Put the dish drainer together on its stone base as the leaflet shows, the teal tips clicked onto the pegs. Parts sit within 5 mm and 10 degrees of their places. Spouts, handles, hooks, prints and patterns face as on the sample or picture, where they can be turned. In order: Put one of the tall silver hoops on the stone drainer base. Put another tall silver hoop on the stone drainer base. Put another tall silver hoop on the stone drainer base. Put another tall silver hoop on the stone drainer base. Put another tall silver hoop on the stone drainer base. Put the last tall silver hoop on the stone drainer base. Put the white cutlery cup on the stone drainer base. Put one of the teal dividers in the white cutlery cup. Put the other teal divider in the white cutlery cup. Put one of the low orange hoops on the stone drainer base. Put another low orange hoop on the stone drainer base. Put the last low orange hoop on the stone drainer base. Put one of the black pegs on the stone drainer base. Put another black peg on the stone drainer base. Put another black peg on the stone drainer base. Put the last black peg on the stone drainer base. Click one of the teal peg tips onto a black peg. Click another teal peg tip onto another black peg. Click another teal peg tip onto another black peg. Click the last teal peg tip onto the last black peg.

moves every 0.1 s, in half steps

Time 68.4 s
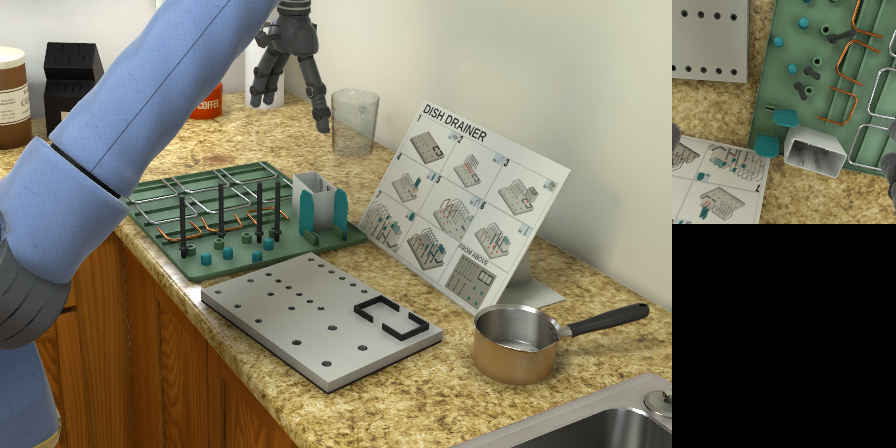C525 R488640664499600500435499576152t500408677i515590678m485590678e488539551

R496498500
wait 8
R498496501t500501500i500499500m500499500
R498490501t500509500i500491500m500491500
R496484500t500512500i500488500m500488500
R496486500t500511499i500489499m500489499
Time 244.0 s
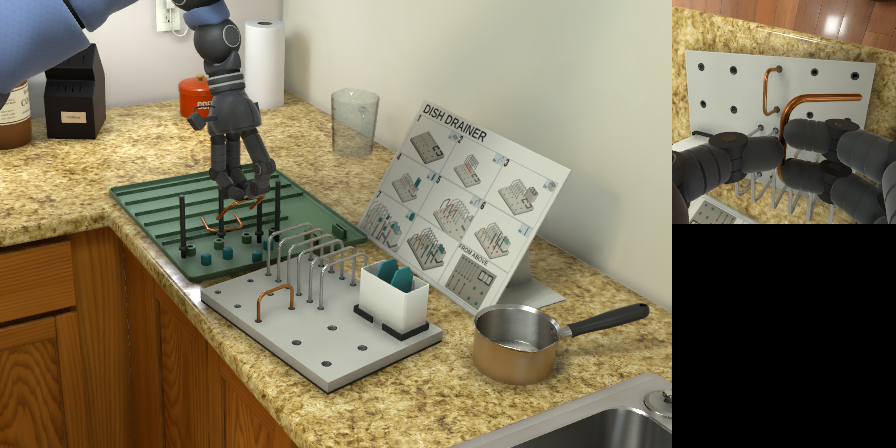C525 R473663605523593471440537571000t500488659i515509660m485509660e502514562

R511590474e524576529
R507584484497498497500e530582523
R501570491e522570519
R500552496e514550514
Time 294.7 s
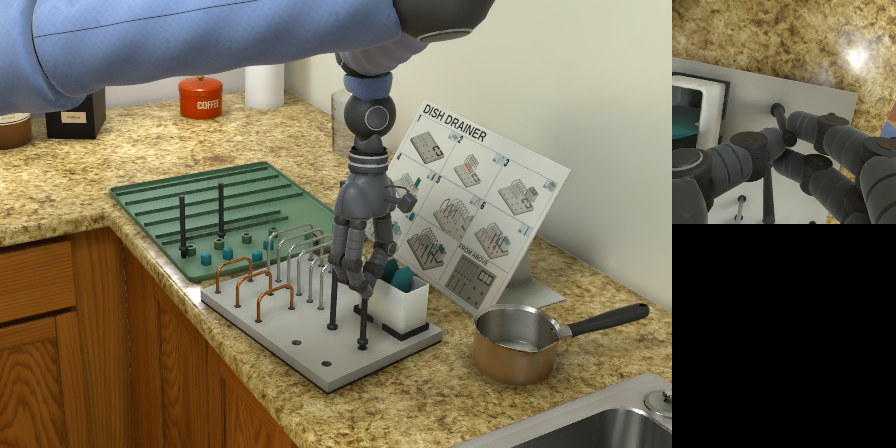C525 R520678567501599485432490427000t500490676i515511678m485502675e527544483

R497520499500500500500e507536497
R497518499e506532493
Re503518497
hold
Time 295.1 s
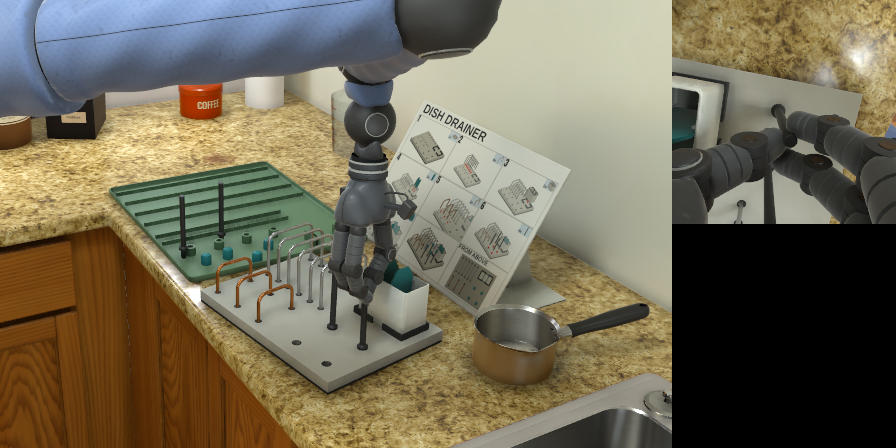C525 R520680567501599486432490427000t500490675i515511678m485502675e527548483

hold
Rt500509496i500487495m500497498
Rt500503499i500495499m500499500
R497502499t500499500i500501500m500501500
R497500499t500498500i500502500m500502500
R497496499t500497500i500503500m500504500
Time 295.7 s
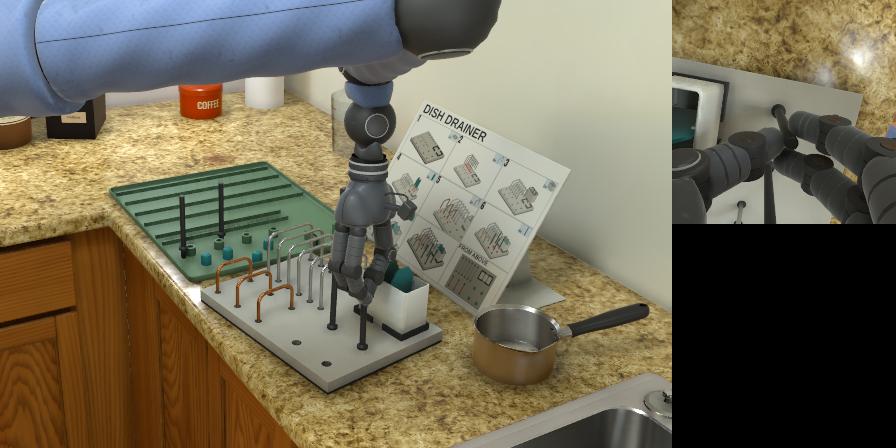C525 R520680567501599486432490427000t500489676i515513679m485503675e528548483

R496492500t500496500i500504500m500505501
R496486500t500494501i500505500m500509502
R496478500i500502499m500509502
R493468503m500508502
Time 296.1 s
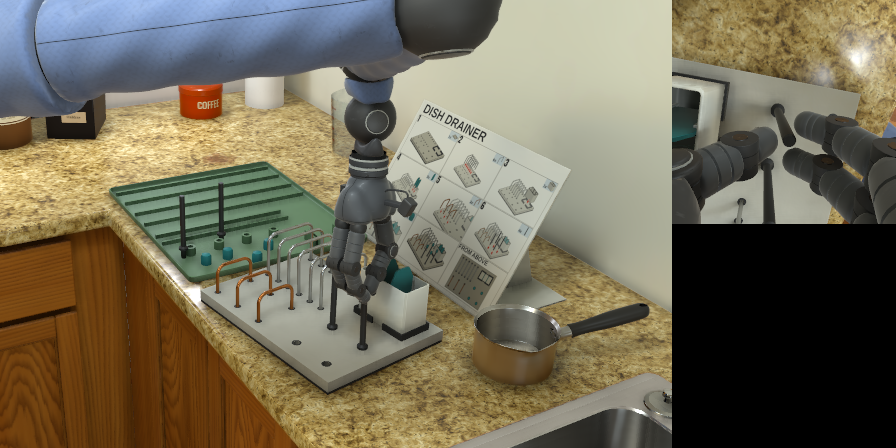C525 R520678567501599486432490427009t500483676i515517678m485512677e527548482

R487462510t500497500i500501500m500506501
R474460521m500504501
R462460534
R448466548i500501500m500502500e499474554
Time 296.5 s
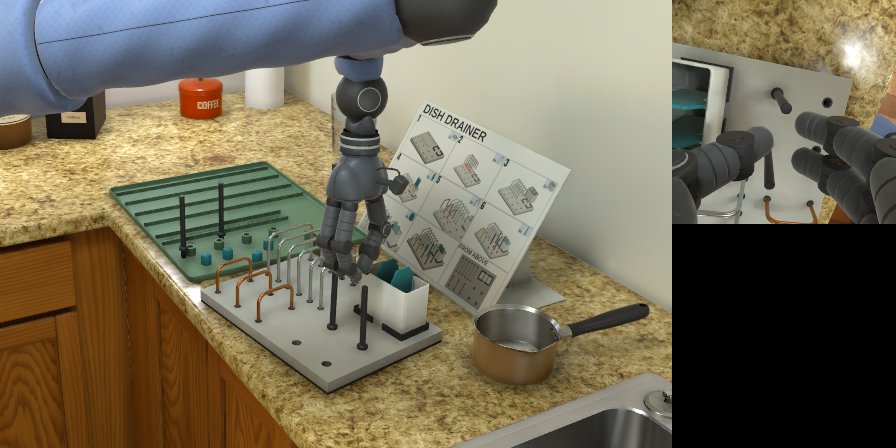C525 R516671571501599486432490427015t500480676i515518678m485517678e527544485

R435476559m500501500e500472571
R424484570498502501500e500476588
R419488574e498480595
R416490577e493482599
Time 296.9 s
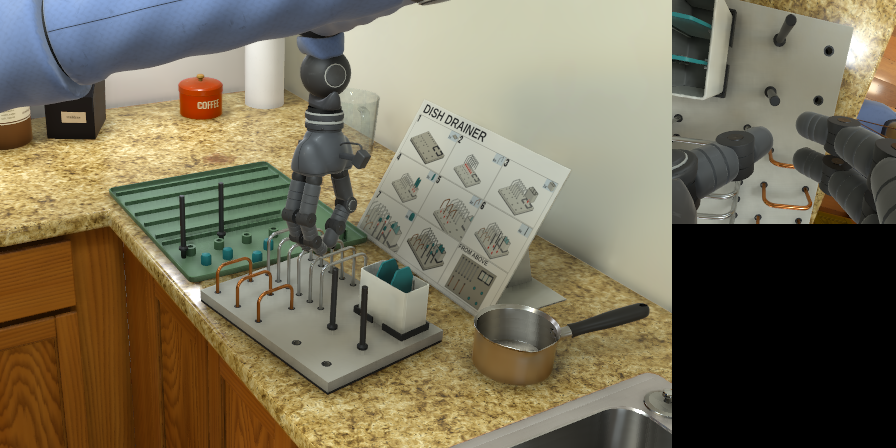C525 R501667586501599485432490428016t500480676i515518678m485518678e526537504

R416492577e491486598
R414490578501502502500e488492597
R414490578e483488599
R414492578e478490599
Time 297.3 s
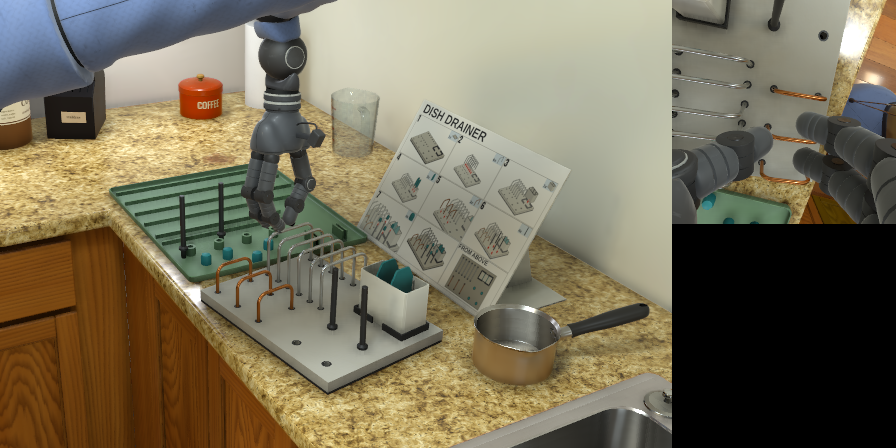C525 R484666602501599484431489428016t500480676i515518678m485518678e523533527

R417490579e477494595
R416490577501502502500e474498594
R414490578e470498593
R416492577e465500593
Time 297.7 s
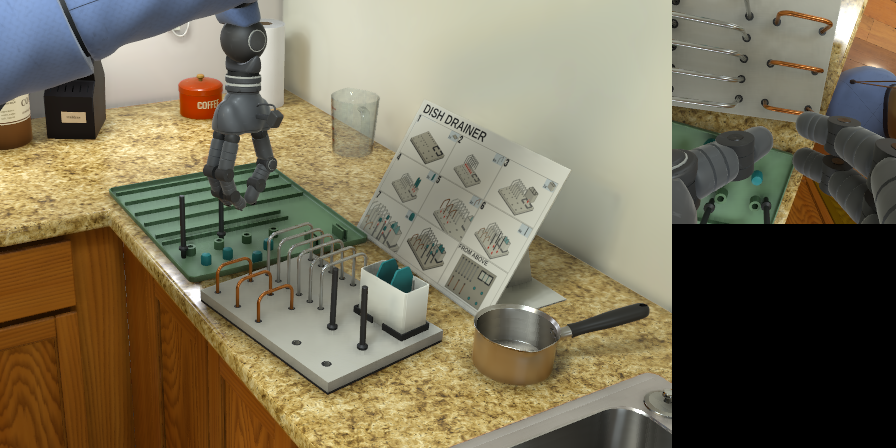C525 R466664619500599484430489429016t500480676i515518678m485518678e516531549

R416492577e464502589
R416490577501500502500e459502589
R419492574e456504586
R425498568501502502500e459510576
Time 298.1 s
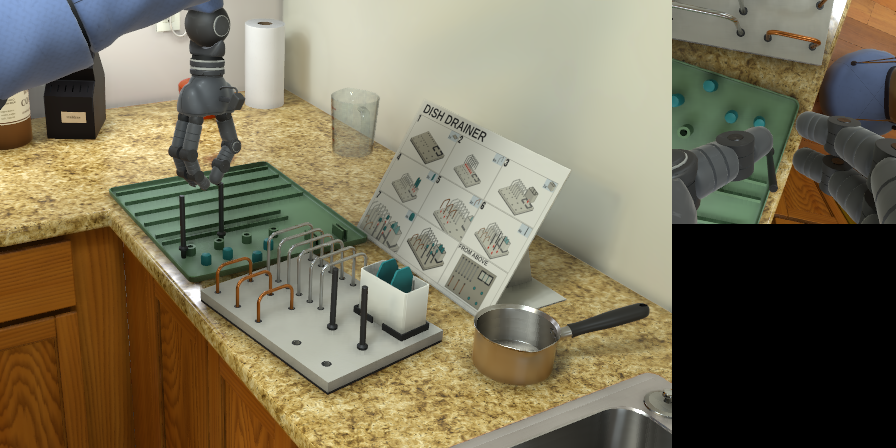C525 R449663636499599484431488429016t500480676i515518678m485518678e506531570

R433508560e462516568
R448516548
R462522534
R476528520
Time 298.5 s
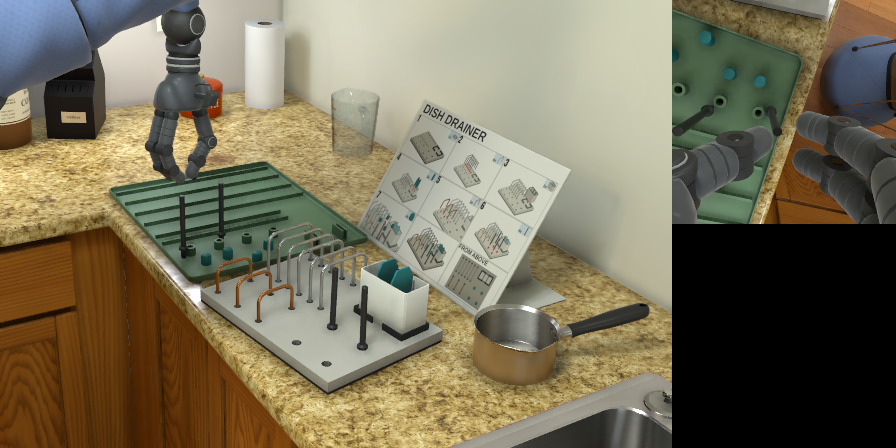C525 R438666647499599484430487430016t500480676i515518678m485518678e499534583

R485528510
R493522505
R496514501
hold
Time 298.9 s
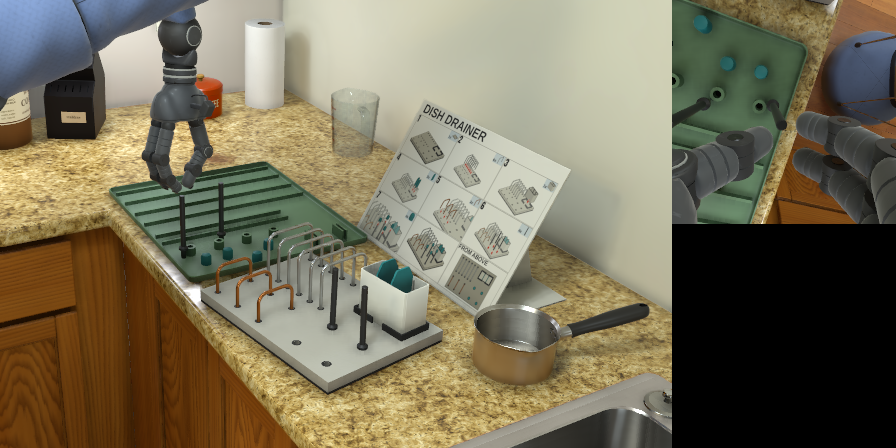C525 R437672649498599484430488430016t500480676i515518678m485518678e498538586

hold
hold
R496508500
R495520498
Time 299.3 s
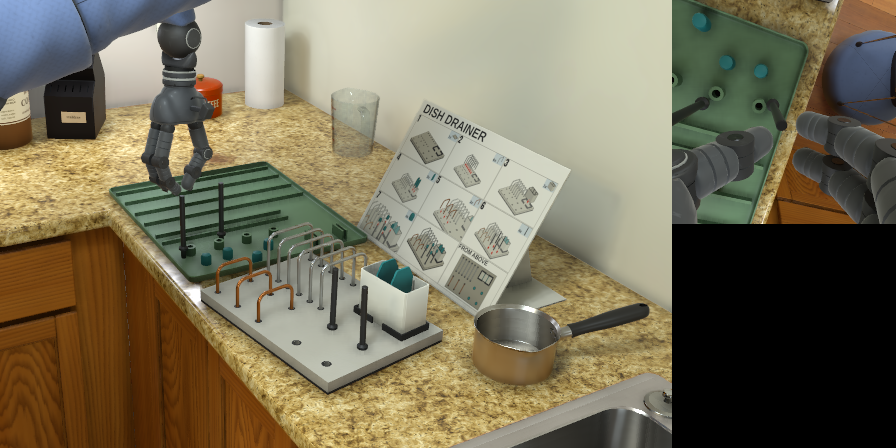C525 R436673648498599484430488430016t500480676i515518678m485518678e498538586

R497528497
R497530499
R496524500
R496516500e498510507
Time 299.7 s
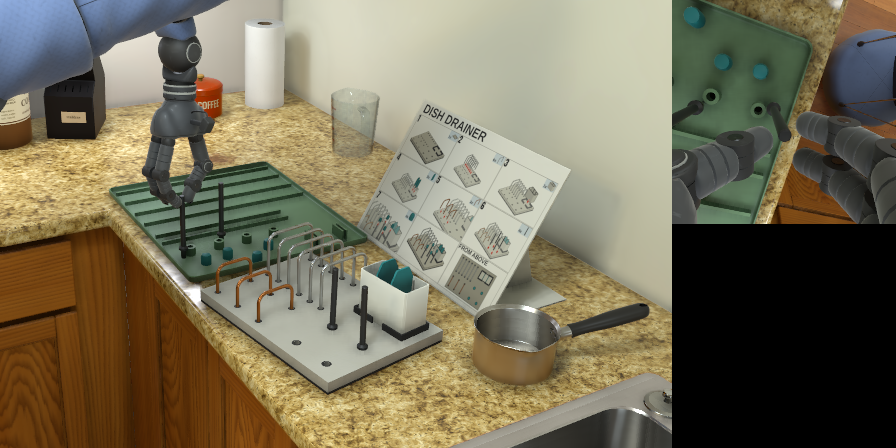C525 R436679648498599484430488430016t500480676i515518678m485518678e499543587

R496506500
hold
hold
R497498499t500505500i500495500m500496500
hold
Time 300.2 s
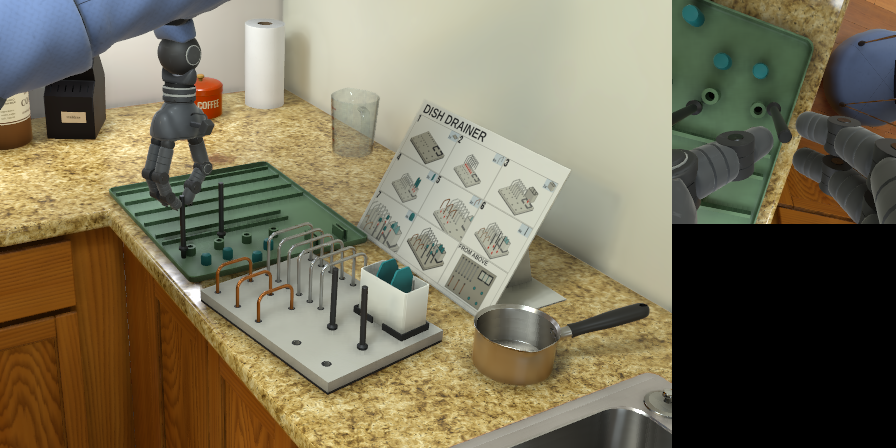C525 R436680648498599484430488430014t500481676i515517678m485517678e498543588

Rt500505500i500495500m500495500
Rt500505500i500495500m500495500
Rt500504500i500495500m500495500
Rt500499500i500499500m500495500
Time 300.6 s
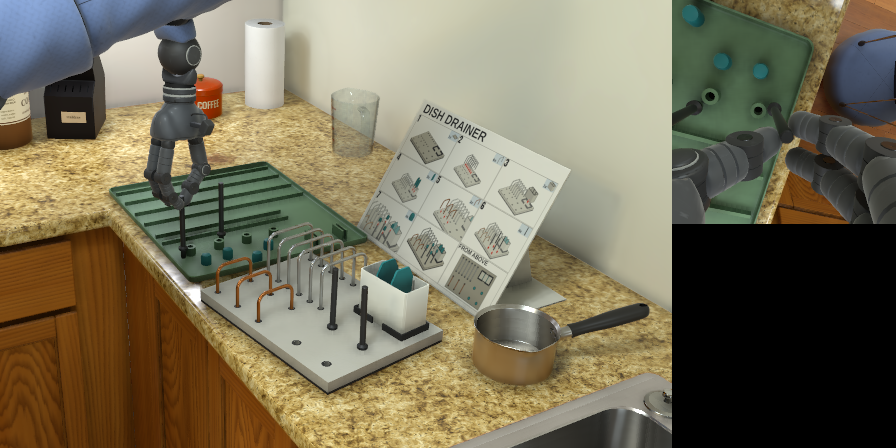C525 R436680648498599484430488430003t500487677i515512679m485511678e498543588

Rt500499500m500495500
Rt500507498i500494498m500497499
Rt500514495i500490496m500494497
Rt500517492i500486494m500491495
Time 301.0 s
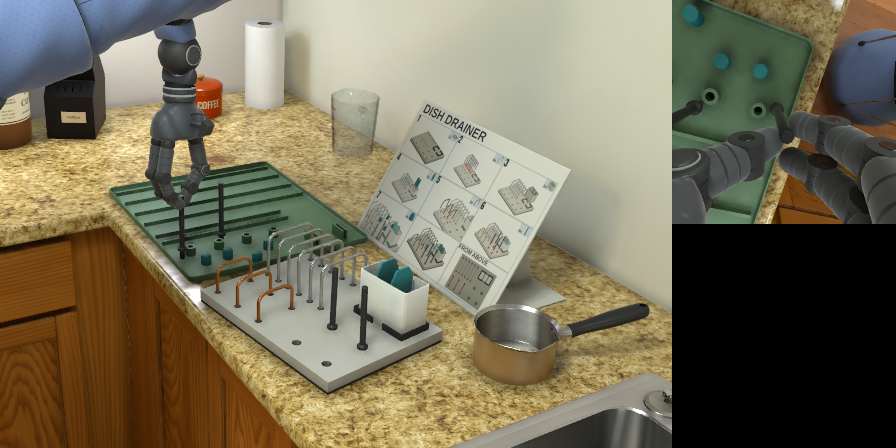C525 R436680648498599484430488430000t500489676i515512679m485506677e498543588

Ri500485494
Ri500484493m500494497
Rt500513494i500483493
hold
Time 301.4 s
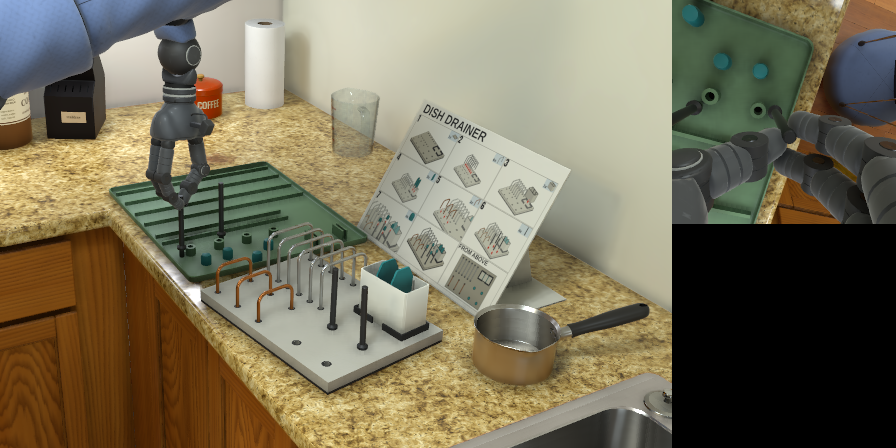C525 R436680648498599484430488430000t500491675i515512679m485503675e498543588

hold
R497490499
R497478499
R499462498
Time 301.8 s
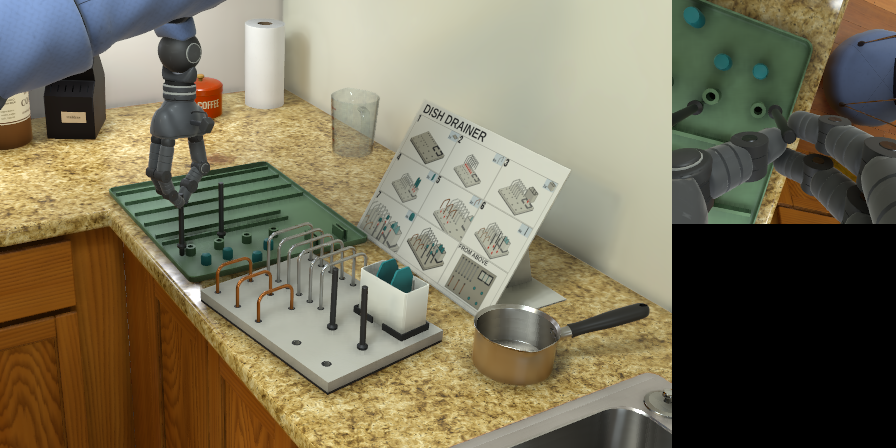C525 R436678648498599484430488430000t500490675i515512679m485503675e498542587

R502448493
R507434484
R514428475e512454459
R525432460
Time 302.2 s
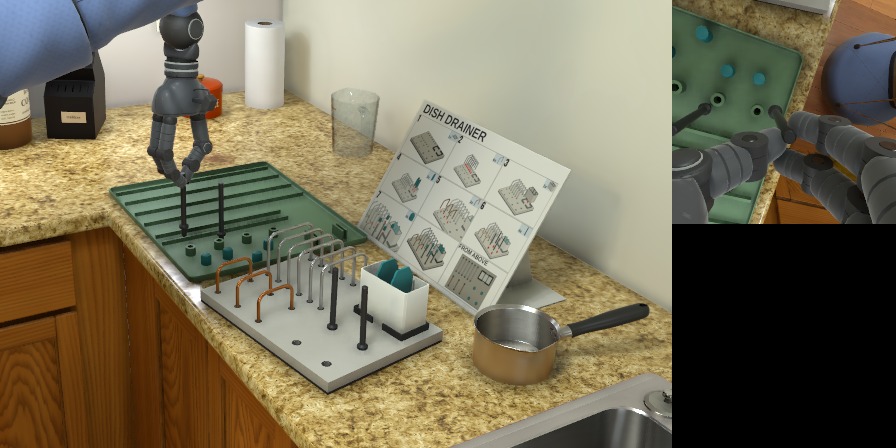C525 R439666645498599485430488430000t500490675i515512679m485503675e500534581

R535442448
R547460433
R555476425e541486418
R560488417e543494411
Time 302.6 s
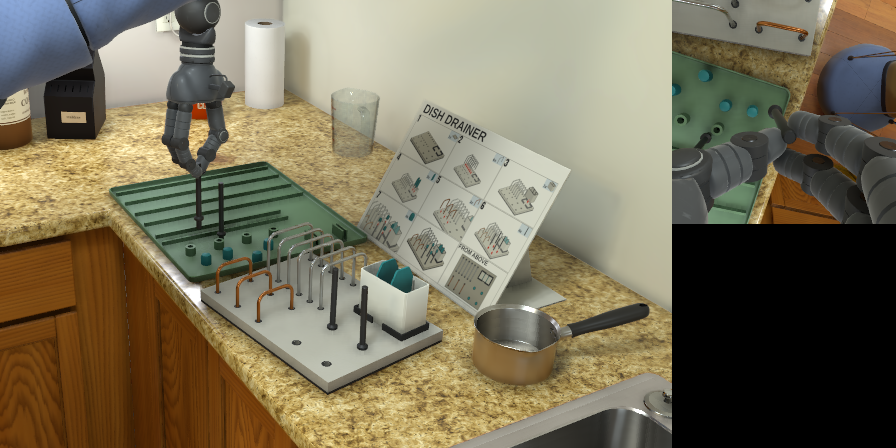C525 R448657632498599485430488430000t500490675i515512679m485503675e508528564

R561494414497498499500e543498406
R560498412e542506404
R561498414e539508401
R560498412e537510396
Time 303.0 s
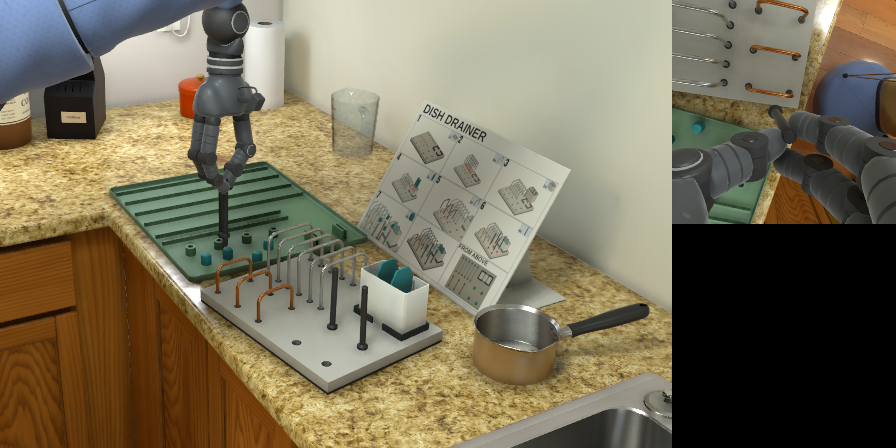C525 R462657614498599485431488429000t500490675i515512679m485503675e517528543

R560498412e532512395
R561498414498498501500e529514392
R560500412e524516390
R562498412
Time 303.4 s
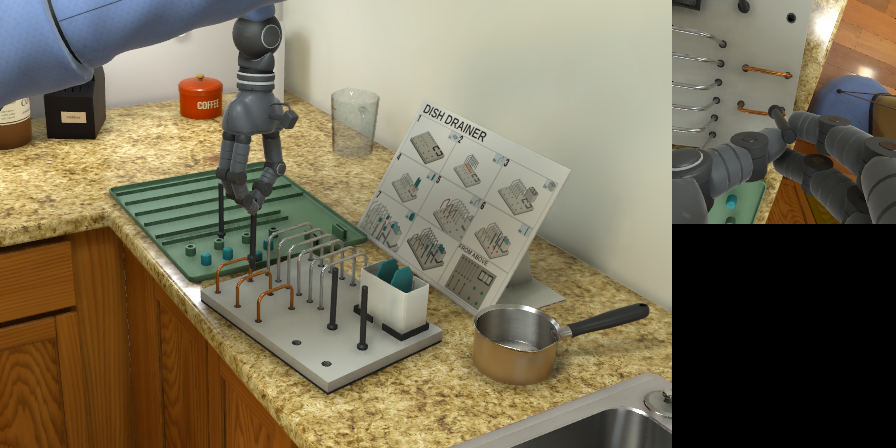C525 R476657595498599484431487428000t500490675i515512679m485503675e523530519

R562498412
R561498414499498498500e510526389
R561498414e505524386
R560500417
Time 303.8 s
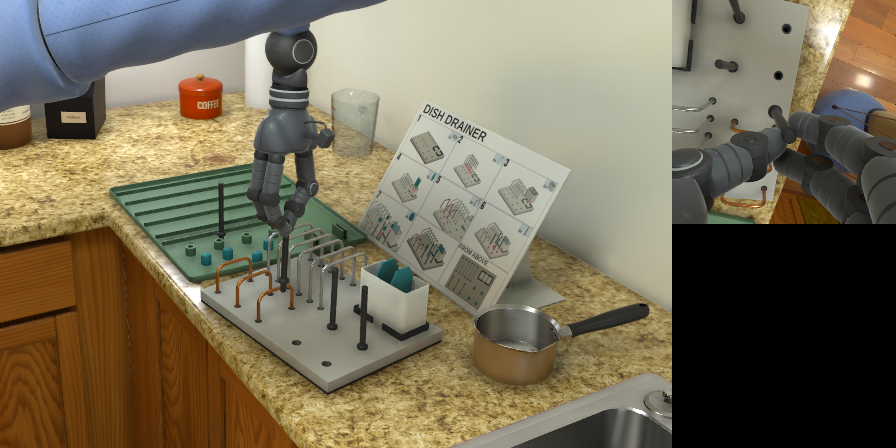C525 R490657576498599485432487428000t500490675i515512679m485503675e525535494

R556506418
R551516427
R543526438497498499500e497540432
R534536455e498534456
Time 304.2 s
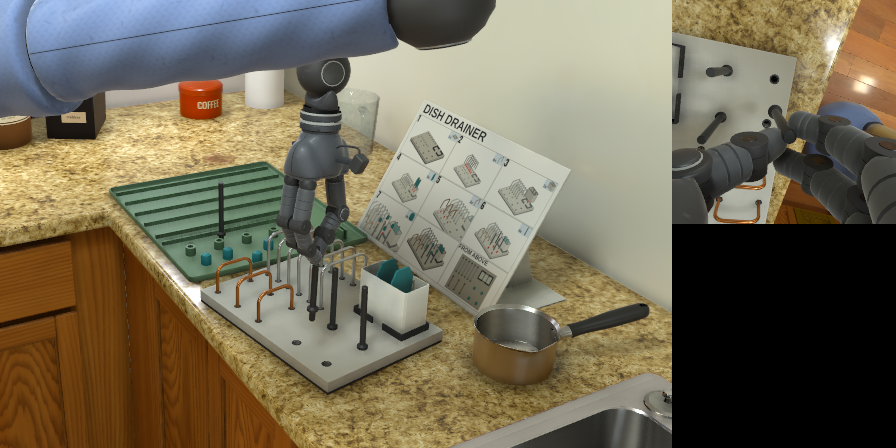C525 R500660562498599485432487428000t500490675i515512679m485503675e525544474

R524542467e499532470
R514542480t500512495i500482492
R505536490
R499524496
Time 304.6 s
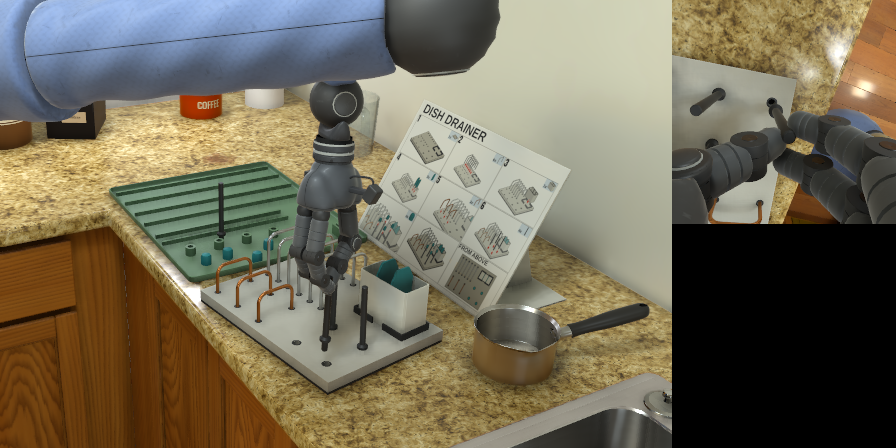C525 R505670555498599484433487427000t500490676i515512678m485502675e525549470

R497514499
hold
hold
hold
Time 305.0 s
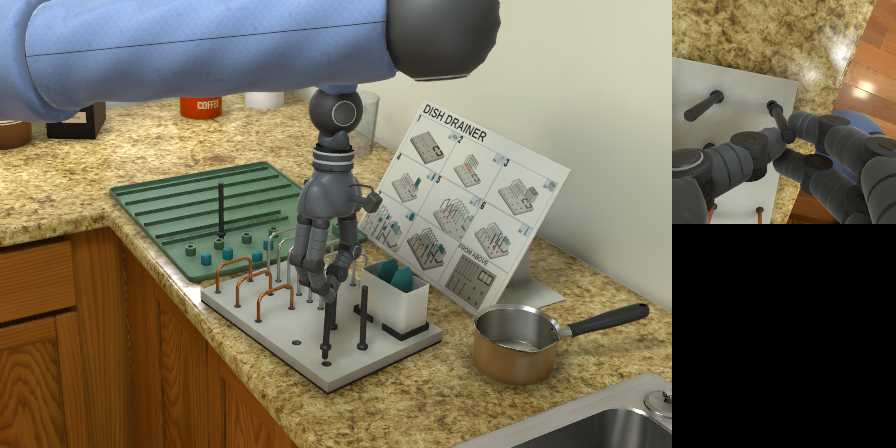C525 R506672555498599484432487427000t500490676i515512678m485502675e526550471

hold
hold
hold
R496496501
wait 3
R497500499499500496500
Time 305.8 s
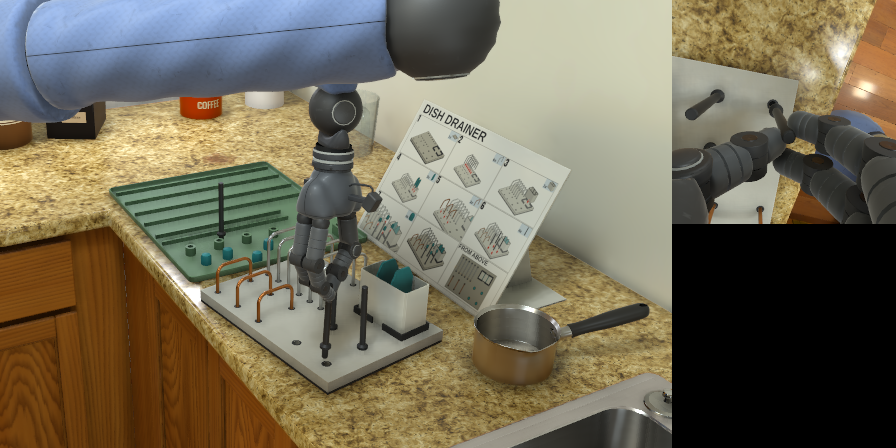C525 R506672555498599484432487427000t500490676i515512678m485502675e526550471

R496502501500500494500
R496504501
R496504501499500498500
hold
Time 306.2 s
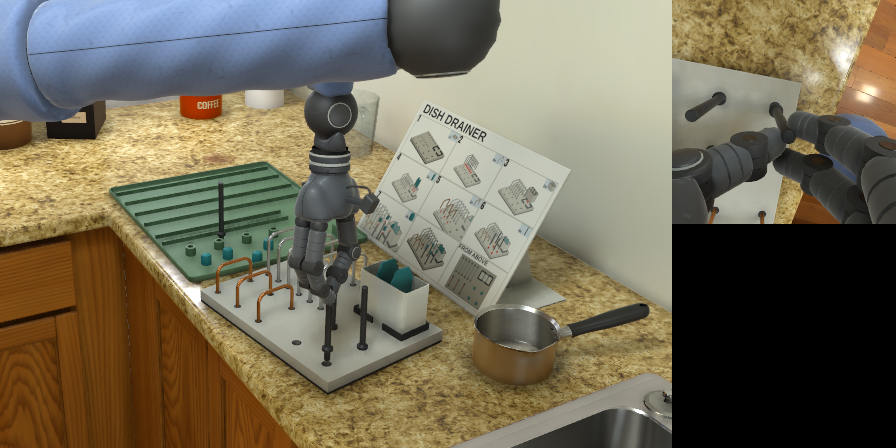C525 R506674556501599483432488428000t500490676i515512678m485502675e526550473

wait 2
R497498499
hold
R497500499
R497504499
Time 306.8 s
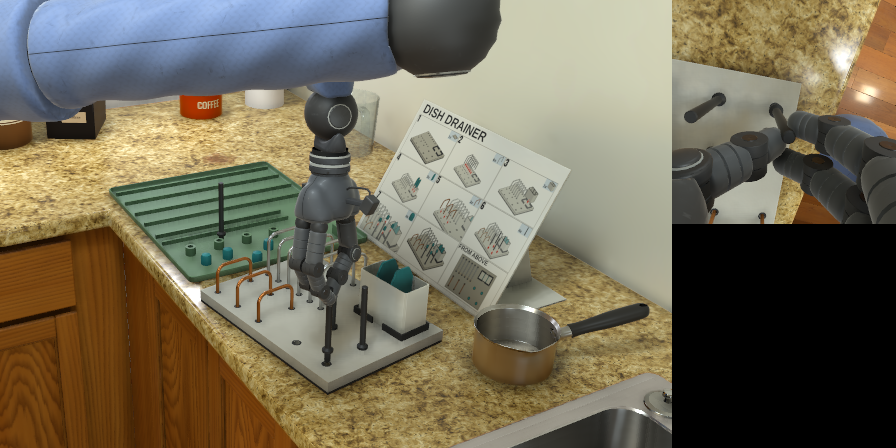C525 R506674555501599483432488428000t500490676i515512678m485502675e526550473

R496506500
R496506500
R497504499
R497500499
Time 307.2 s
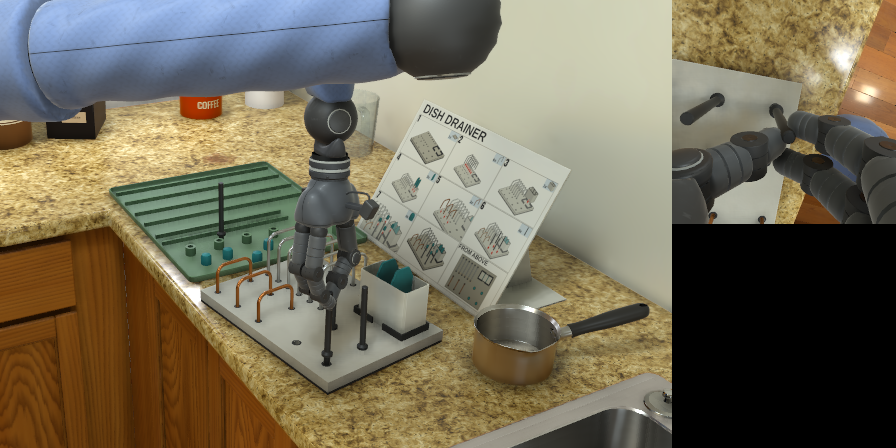C525 R506676555501599483432488428000t500490676i515512678m485502675e526551473

hold
hold
R497502499
R497508499501500497500
R497514499
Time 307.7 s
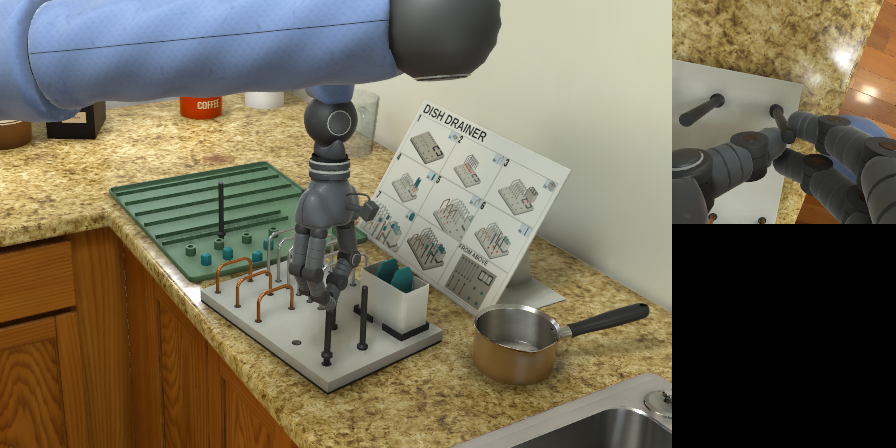C525 R506677555502599483432489428000t500490676i515512678m485502675e526551473

R497516499
R497518499e501506504
R497518499
hold
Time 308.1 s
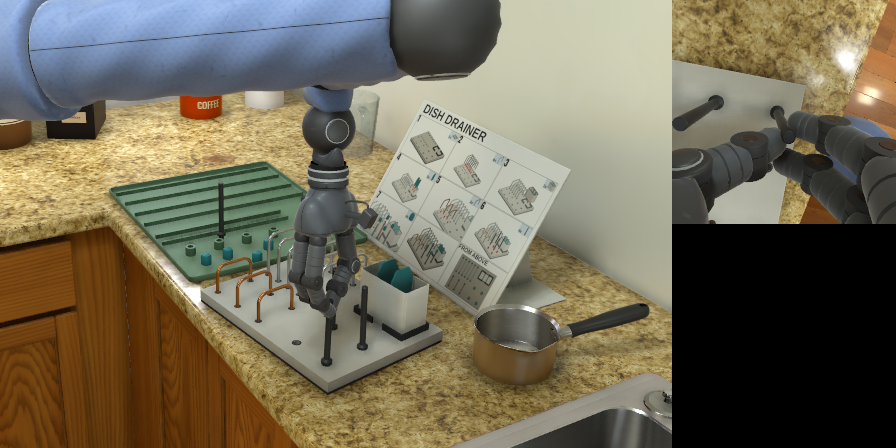C525 R506680555502599483432489428000t500490676i515512678m485502675e527551475

R497506499
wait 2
Rt500509496i500486494m500497498
R497502499t500503499i500495499m500499500
R497500499t500499500i500501500m500501500
R497498499t500498500i500502500m500502500
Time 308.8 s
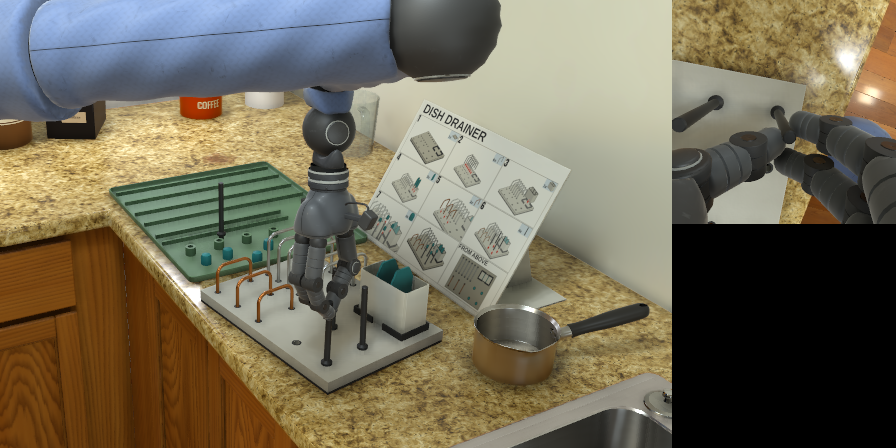C525 R506680555502599483432489428000t500489676i515514679m485504675e527552475

R496496500t500497500i500503500m500503500
R496492500t500496500i500503499m500505500
R496486500t500494500i500504499m500509501
R496480501i500502499m500509502
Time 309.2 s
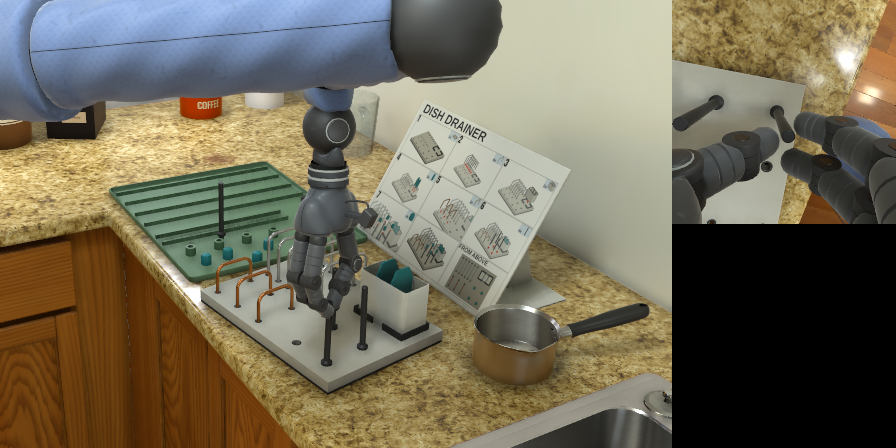C525 R506678555502599483432489428008t500484676i515517678m485510676e527552474

R493470505m500507502
R491462510t500497501i500501501m500506502
R485460523i500501500
R479460540i500501500m500503501e501470540
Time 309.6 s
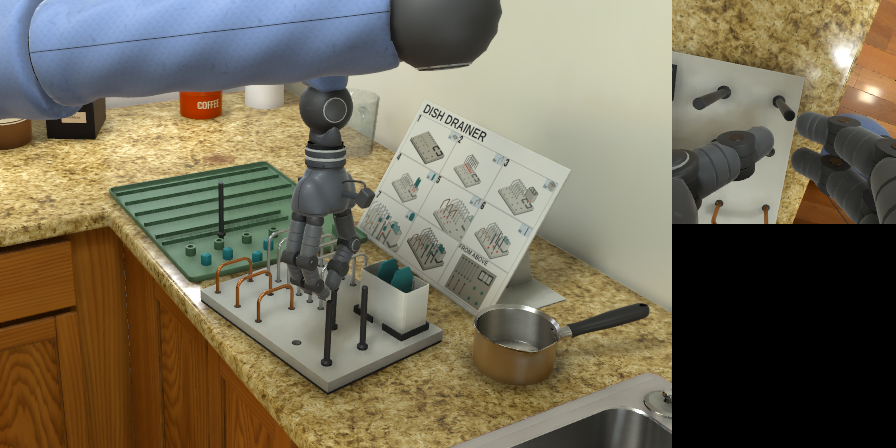C525 R504671559502599484432490427015t500480677i515518678m485517678e526549475

R469468559e503464563
R462476573500502500500e503466580
R455484584e503472595
R453488593501502502500e500476605
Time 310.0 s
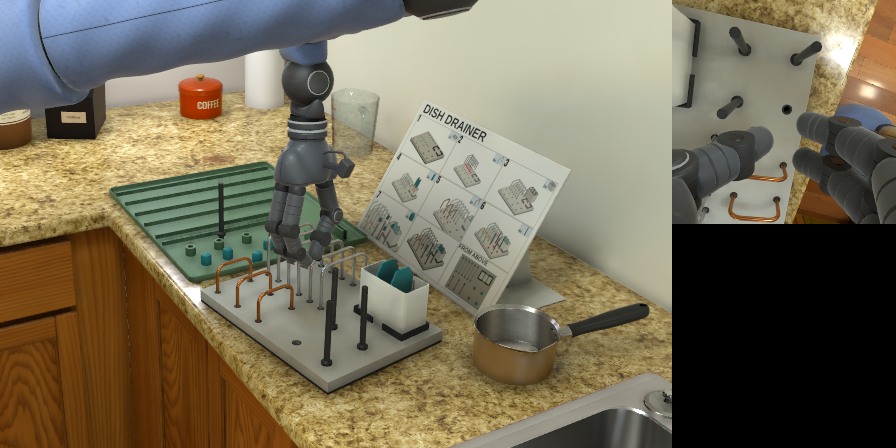C525 R496667575502599483431489428016t500480677i515519678m485518678e527540494

R451490596e496480607
R450490597e493482604
R448492597e490488602
R450490597e485490600
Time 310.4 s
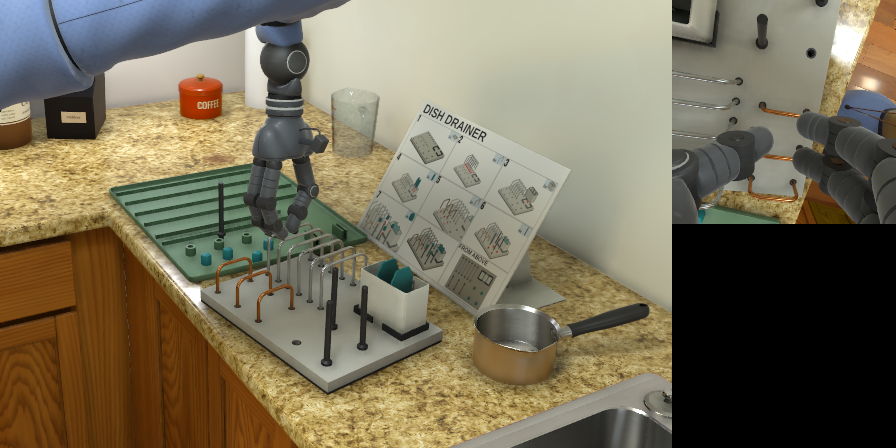C525 R486666596501599483431489429016t500480677i515519678m485518678e525535518

R450492597501502502500e484494596
R450490597e479494596
R450492597e475494596
R450490597503500501500e473498590
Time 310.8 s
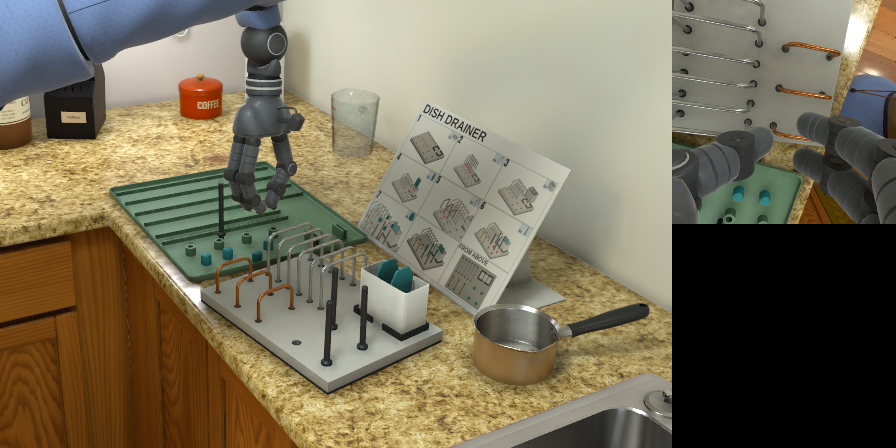C525 R476665617500598483431488429016t500480677i515519678m485518678e519533541

R450492597e470502589
R450492599503502501500e466502588
R450492599e462504590
R450490597e460504586
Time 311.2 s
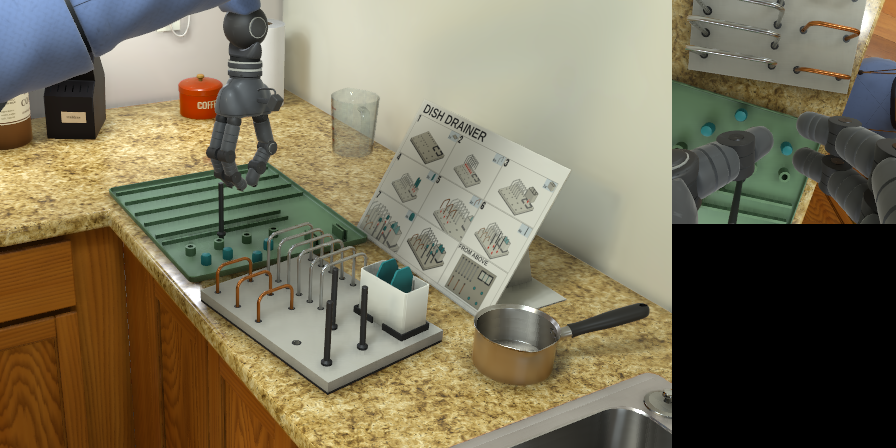C525 R466663638499599483430488430016t500480677i515519678m485518678e511532561

R449492595e457504583
R452494592503500501500e456510579
R456498586e459514572
R462506575503502501500e463518564
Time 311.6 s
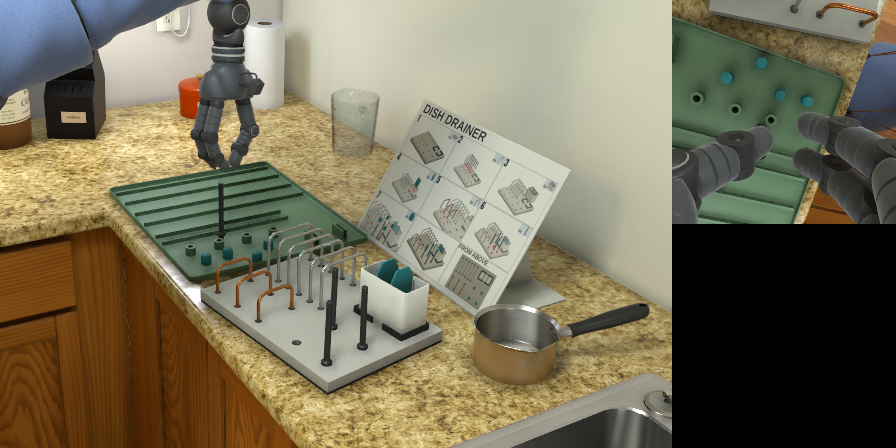C525 R458663655499599484430488430016t500480677i515519678m485518678e501533579

R468518555
R477524541
R486526525
R490526513
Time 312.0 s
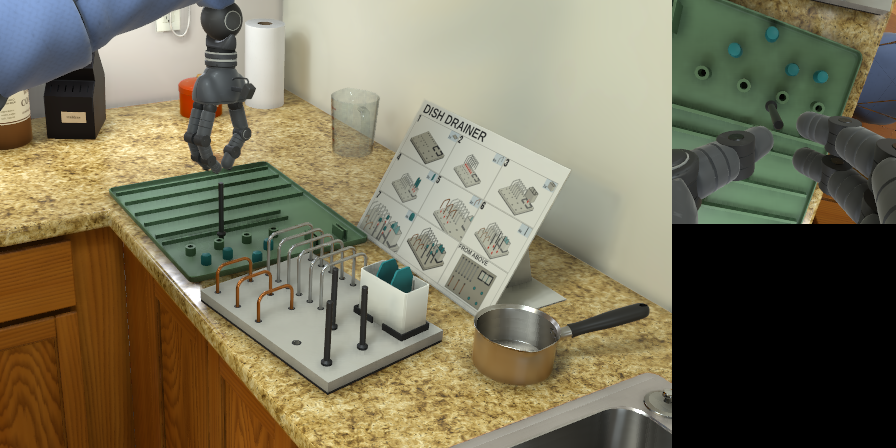C525 R453669665498599484429487430016t500480677i515519678m485518678e496537588

R493520505
R496514501
hold
hold
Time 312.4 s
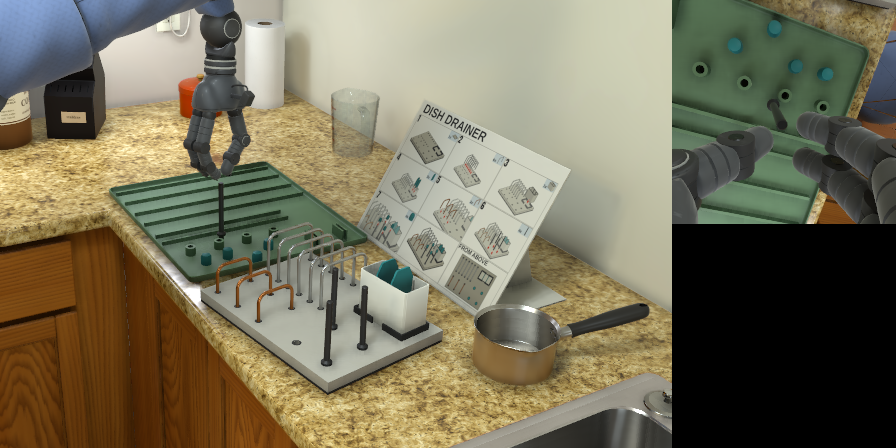C525 R453671666498599485430488430016t500480677i515519678m485518678e496540589

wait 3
R497498497
hold
R497498499
hold
hold
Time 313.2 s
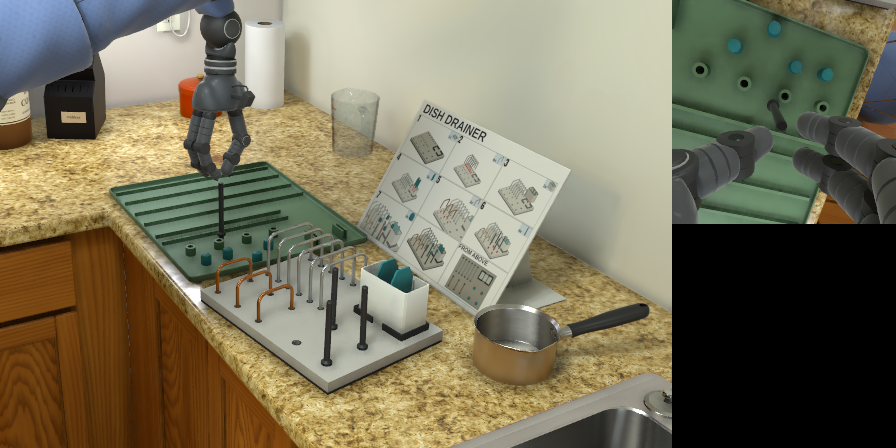C525 R453672666498599485429488430016t500480677i515519678m485518678e496540589

R497508499
R497520499
R497528499
R498528501
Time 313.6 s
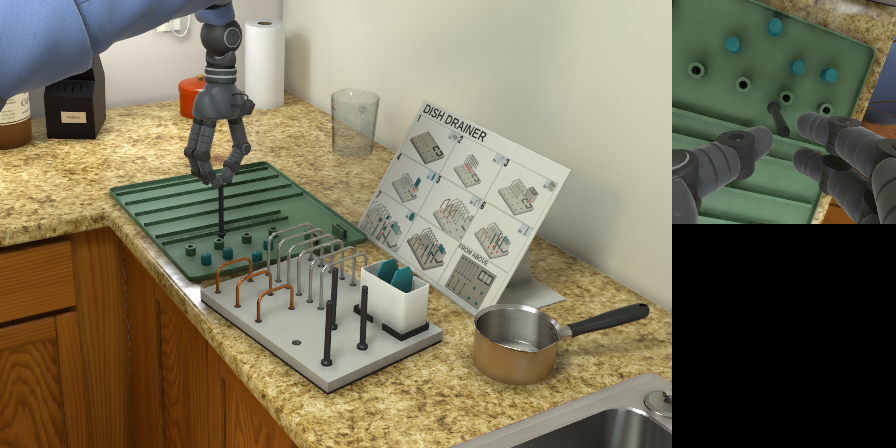C525 R453676665498599484429488430016t500480677i515519678m485518678e497543590

R496524500
R496518500
hold
hold
